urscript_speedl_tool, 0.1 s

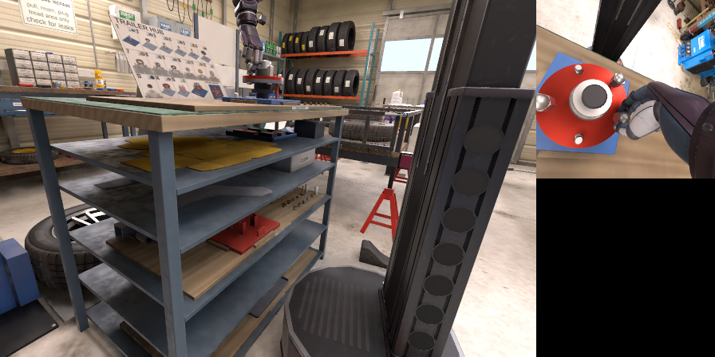R -62 -91 886, -21 93 31, 53 37 -76, 16, tips 13 25 104, 20 54 105, 5 54 105, -8 34 50, -18 33 45. Base. Camera 891, 2 30 95, 100 -5 0

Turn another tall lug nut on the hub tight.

speedl(in_tool([0.000, -0.003, 0.002, 0.07, 0.87, 2.03]), a=5)
rq_move(251)
set_thumb([0.002, 0.026, -0.011])
set_index([0.000, 0.000, 0.000])
set_middle([0.000, 0.000, 0.000])
set_ring([-0.010, 0.010, -0.006])
set_little([-0.002, 0.010, -0.011])
set_base([0.000, 0.000, 0.00])
